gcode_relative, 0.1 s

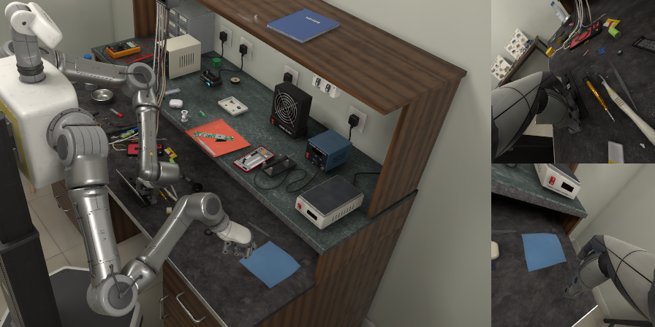R 388 -520 134, 0 0 -100, 69 -72 0, 8, tips 17 33 122, 19 68 124, 7 47 80, -11 44 71. L 366 -42 14, -12 3 -99, -1 -100 -3, 3, tips 17 -37 122, 19 -65 124, 7 -47 75, -11 -44 67. Base. Camera -344 -1241 1341, 55 55 -63, 75 -65 9

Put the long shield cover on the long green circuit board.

T1 G91 G1 X0.0 Y0.0 Z0.0 A0.0 B0.0 C0.0 S8.2
T2 G91 G1 X0.0 Y0.0 Z0.0 A0.0 B0.0 C0.0 S0.0
T2 M100 (middle) 0.0 -0.5 -1.2
T2 M100 (ring) 0.0 -0.5 -1.4
